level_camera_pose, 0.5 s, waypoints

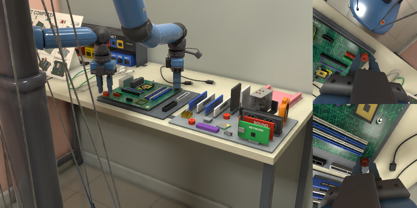R 70 628 1568, 0 100 1, -1 -1 100, 24. L -223 625 1517, 0 100 -1, -98 0 18, 29. Base. Camera 1489, -1 42 91, 100 3 0
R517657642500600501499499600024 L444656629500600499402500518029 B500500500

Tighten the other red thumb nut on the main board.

R518657642500600500592500539016 L444656629500600500446500416029 B500501500
